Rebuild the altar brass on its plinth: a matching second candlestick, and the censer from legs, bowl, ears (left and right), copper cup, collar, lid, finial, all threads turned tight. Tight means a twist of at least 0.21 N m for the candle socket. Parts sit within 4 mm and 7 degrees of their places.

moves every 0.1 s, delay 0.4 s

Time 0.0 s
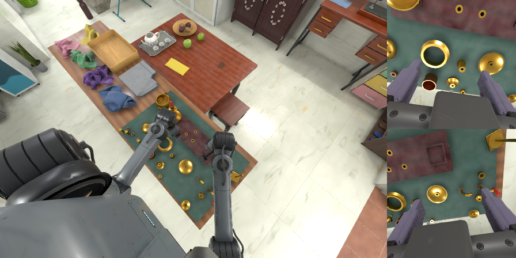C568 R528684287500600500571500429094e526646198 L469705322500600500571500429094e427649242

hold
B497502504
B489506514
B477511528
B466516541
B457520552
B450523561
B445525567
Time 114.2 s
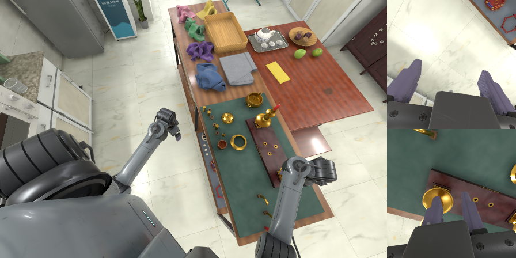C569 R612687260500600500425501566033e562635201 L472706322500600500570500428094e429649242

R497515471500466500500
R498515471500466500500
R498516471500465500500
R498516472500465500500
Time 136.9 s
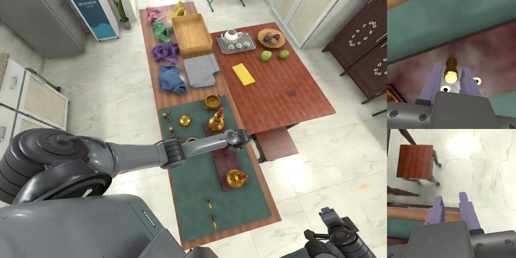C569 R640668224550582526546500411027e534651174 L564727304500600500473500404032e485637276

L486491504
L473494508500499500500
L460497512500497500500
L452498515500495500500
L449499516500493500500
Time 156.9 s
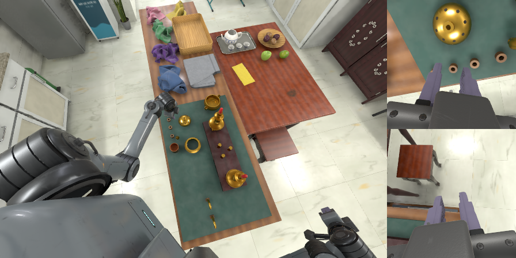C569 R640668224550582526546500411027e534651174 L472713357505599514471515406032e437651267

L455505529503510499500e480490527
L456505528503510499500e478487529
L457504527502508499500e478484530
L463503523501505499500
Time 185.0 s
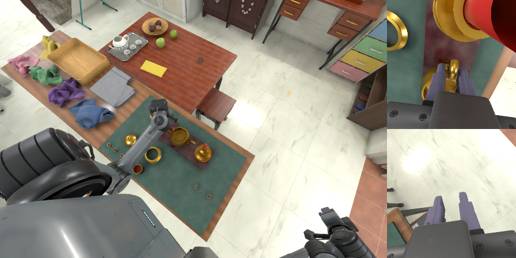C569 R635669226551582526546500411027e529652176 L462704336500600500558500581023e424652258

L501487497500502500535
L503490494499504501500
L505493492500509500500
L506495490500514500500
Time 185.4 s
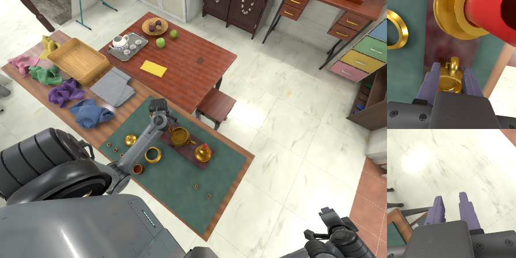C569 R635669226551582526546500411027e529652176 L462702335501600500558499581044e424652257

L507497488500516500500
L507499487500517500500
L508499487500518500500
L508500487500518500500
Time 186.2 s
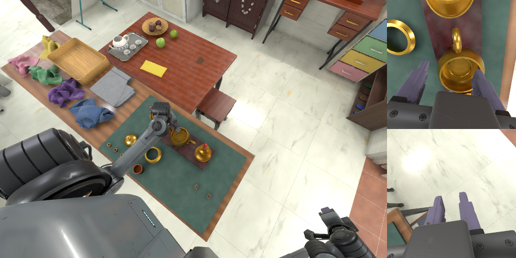C569 R635669226551582526546500411027e529652176 L467697327500600500584500554072e418651255

L502500497
hold
hold
B500500501
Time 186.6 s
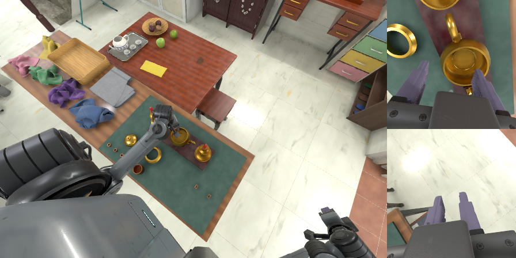C569 R635669226551582526546500411027e529652176 L469697323500600499591500542072e418650253

B497500508
B493500520
B489501534
B485501547
B481501557
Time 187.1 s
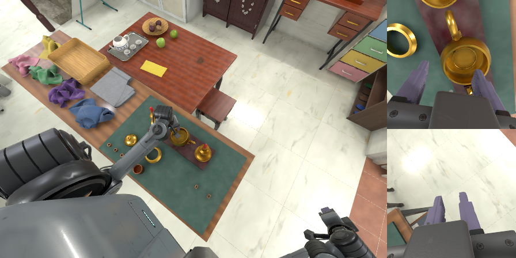C569 R635669226550582526546500411027e529652176 L469697323500600500591500542072e417650253

B478501565
B476500570
B476500572
B477500571
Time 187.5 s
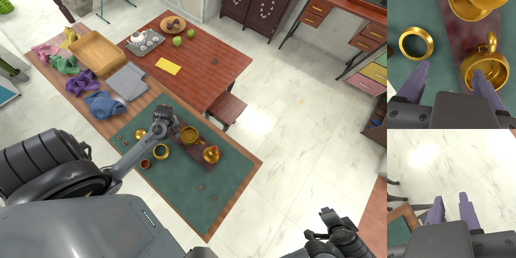C568 R633667230550582528548500412027e528650176 L464695322500600500590500544072e416648252

B478501566
L500500500 B481501559
B484501549
B488500538
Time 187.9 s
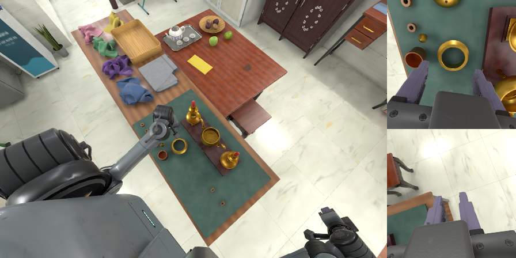C568 R632667231550582527548500412027e528650177 L464695323500600500590500544072e416648253

B492500524
B496500510
hold
hold
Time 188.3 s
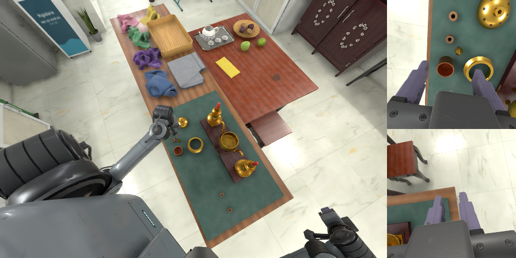C568 R632668225550582526546500411027e526651175 L466696322500600500591500542072e415649253

hold
hold
hold
L502504497500501500500
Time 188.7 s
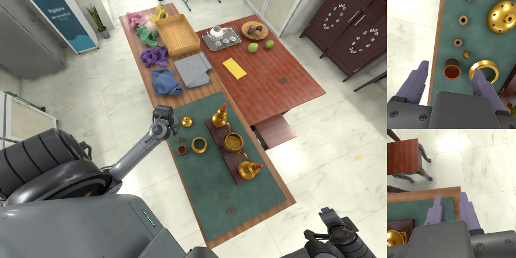C568 R632666227551582526546500411027e526650178 L467694325500600500591500541072e415648254

L504509494500504500500
L506513491500508500500
L507516490500513500500
L508518488500516500500
L509518487500518500500
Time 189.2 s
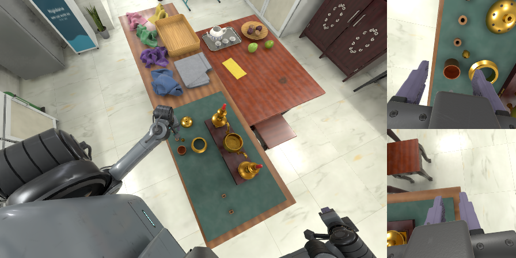C568 R632666228550582526546500411027e526650178 L467695324500600500591500541072e415648254

L509519487500519500500
L509519487500518500500
L509519487500518500500
L509519487500519499500
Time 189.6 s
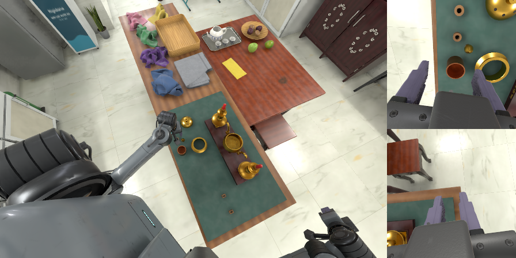C568 R632666228551582526546500411027e526650178 L470702320500600500597500524072e416647249

L509519487500519499500
L508519487501517500500
L507516489501514500500
L505513491500511500500
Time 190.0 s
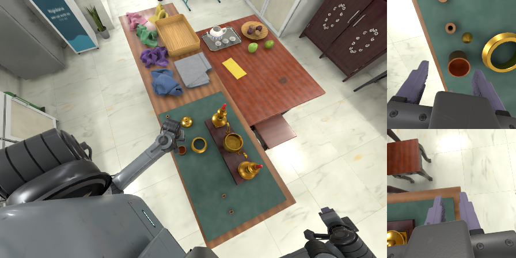C568 R632666228550582526546500411027e526650178 L474710314499600499600501495072e418647245

L505510493500506500500
L504507495500503500500
hold
L500501500
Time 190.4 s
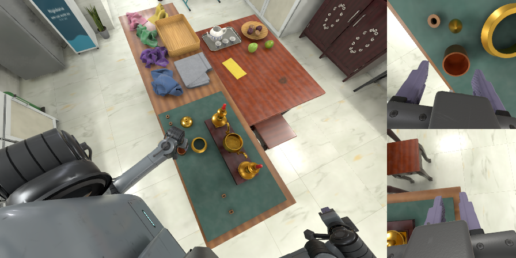C568 R632666228550582526546500411027e526650178 L477718308500600500595500469072e418647243

hold
hold
L501506500
L501512500
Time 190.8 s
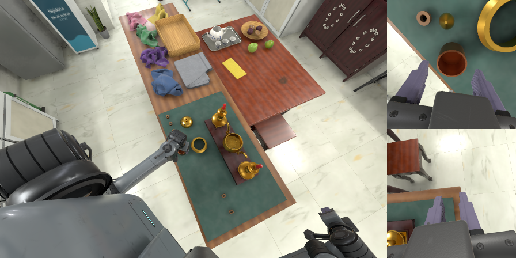C568 R632666228550582526546500411027e526650178 L479722306500600500593500463072e418647243

L501518500
L500521500
L500517501
L500510501500500499460
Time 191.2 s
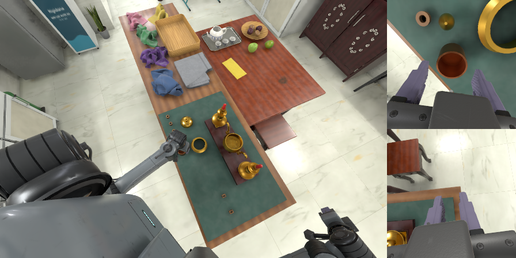C568 R632666228550582526546500411027e526650178 L479724306500600500593500463072e419647243

L499505500500499500460
L499502500500500500460
L500501500500500500500
hold
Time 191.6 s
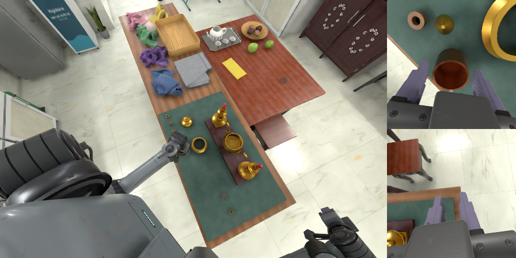C568 R632666228551582526546500411027e526650178 L479731307500600500593500463072e422647243

L500500500500500500460
L500500500500500500490
L500500500500500500490
L500500500500500500490
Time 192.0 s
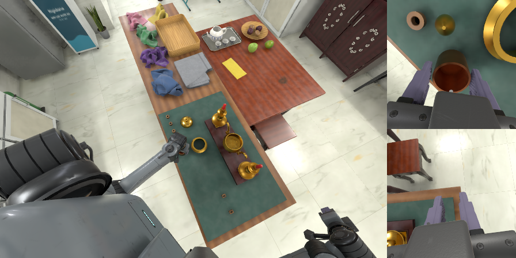C568 R632666228550582526546500411027e526650178 L479732306500600500593500464055e423647243

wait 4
L500493500
L503485500
L513477502500501500500
L525471503500503500500
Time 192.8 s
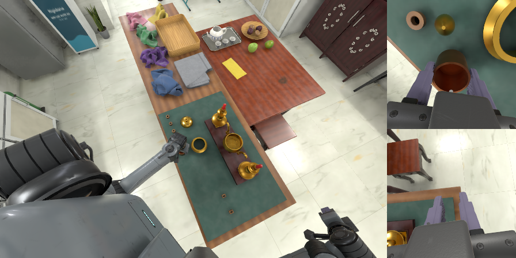C568 R632666228550582526546500411027e526650178 L479732306500600500593500464054e423647243

L536467505500507500500
L541467505500509500500
L543469505500510500500
L544470505500511500500
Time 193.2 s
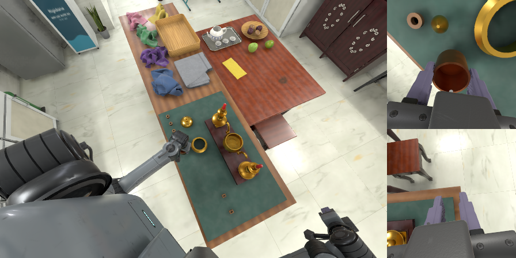C568 R632666228550582526546500411027e526650178 L483725307500600500593500463054e422647244

L545471505499511500500
L547474506499510499500
L548478505500510499500
L550482505500511500500
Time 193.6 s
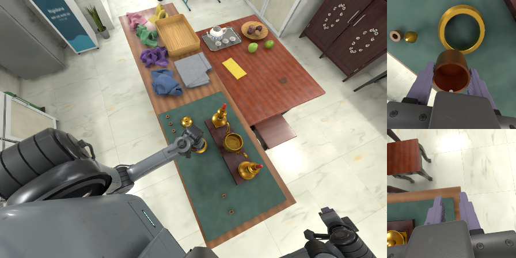C568 R632666228551582526546500411027e526650178 L501711309500600500587500450054e426649257

L551487506500511500500
L553490506500510499500
L552494505500510499500
L550497505500510500500
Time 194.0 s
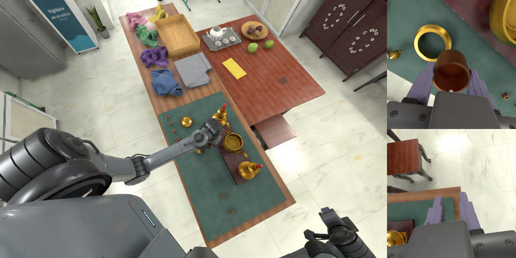C568 R632666228551582526546500411027e526650178 L522700311500600500577500437054e440649267

L542500505500506500500
L533501504501503499500
L519504502
L508505501
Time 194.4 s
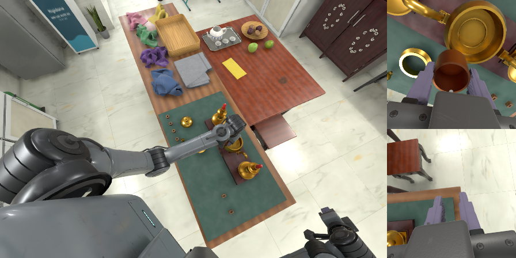C568 R632666228551582526546500411027e526650178 L545697314500600499566500425054e461644274

L502504500
hold
hold
hold
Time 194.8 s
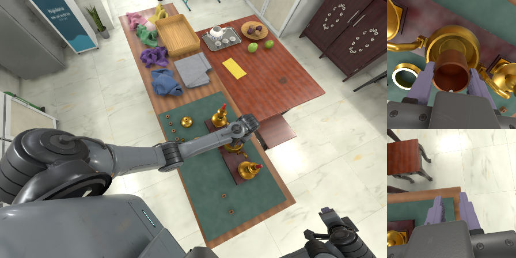C568 R632666228551582526546500411027e526650178 L557698315500600500563500422054e474638278

L500503500
L500508500
L500512500
L500516500
L500521500
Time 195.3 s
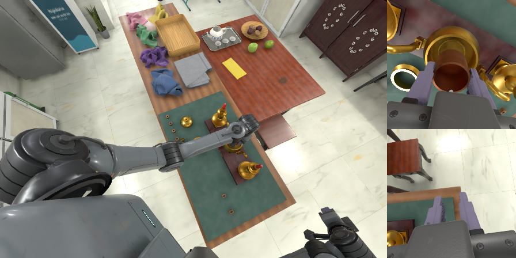C568 R632666228550582526546500411027e526650178 L557699315500600500563500422054e475637278

L500522500
L500517500
L500510500
L501504500
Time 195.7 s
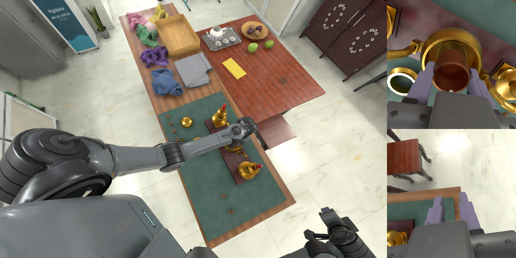C568 R632666228550582526546500411027e526650178 L557706315500600500563500422054e476637278

hold
L500500500
hold
L500500500500500500510
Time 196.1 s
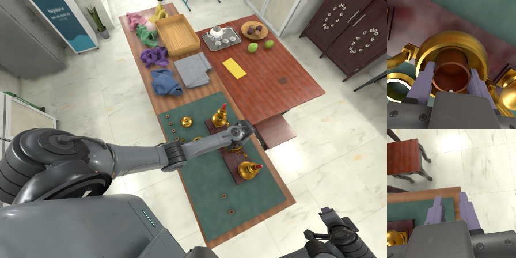C568 R632666228550582526546500411027e526650178 L557713315500600500563500422054e477636278

hold
hold
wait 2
L500494500
L498488499
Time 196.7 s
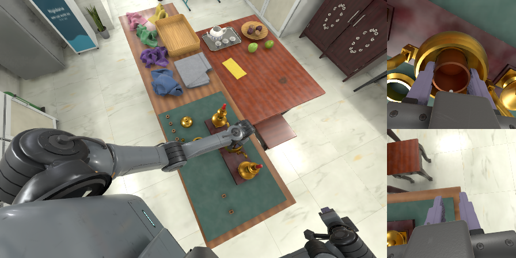C568 R632666228550582526546500411027e526650178 L558713315500600500563500422059e478636278

L490484493500501500500
L480484486500502501500
L469487478500504501500
L462492475499506500466
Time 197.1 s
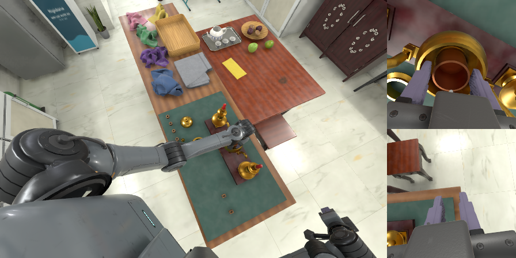C568 R632666228550582526546500411027e526650178 L558711315500600500563500422064e477636278

L456503478499508500500
L454512486500508500500
L455521495500508501500
L458528503500508501500
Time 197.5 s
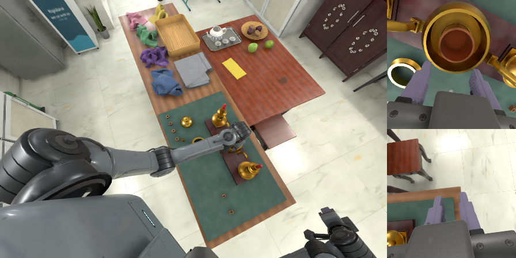C568 R632666228550582526546500411027e526650178 L548704308500600500559500419064e466642274

L462531509500507500500
L466530511500507500500
L473526510500505500500
L480519508500503500500
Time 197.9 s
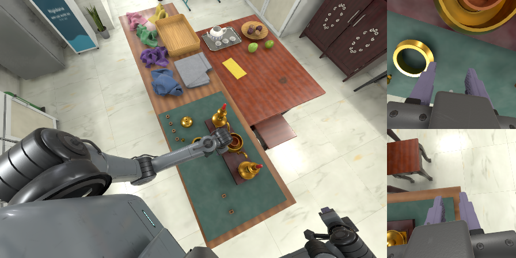C568 R632666228550582526546500411027e526650178 L528711303500600500549500413042e447649267

L487512505500502500500
L493507503
L497504501
L499501500
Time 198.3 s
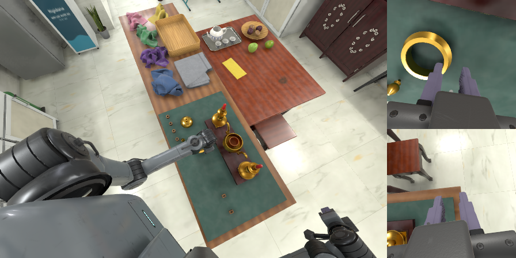C568 R632666228550582526546500411027e526650178 L514723307500600500541500409030e438650263

hold
hold
L500506500
L500512499
